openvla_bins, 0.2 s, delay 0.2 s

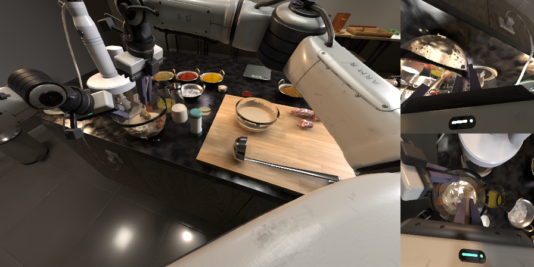R -196 -124 478, -26 53 81, 44 -68 58, 11. L -300 -65 523, 8 8 99, -96 27 5, 11. Base. Head -22 47. Camera 401, 0 -68 -73

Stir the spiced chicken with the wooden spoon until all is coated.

138 126 128 123 141 118 2 128 128 128 128 128 128 0 128 128 128 128 128
